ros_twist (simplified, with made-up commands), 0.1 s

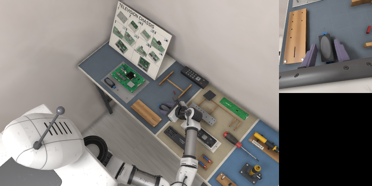R 682 13 25, -4 76 -65, 100 5 0, 44. Base. Camera 245 -395 1282, 28 41 -87, 70 -71 -10

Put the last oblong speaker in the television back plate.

twist: {linear: {x: -0.002, y: 0.000, z: -0.003}, angular: {x: 0.00, y: 0.00, z: 0.00}}
gripper: {position: 0.004}
cmd_vel: {linear: {x: 0.000, y: 0.000}, angular: {z: 0.00}}
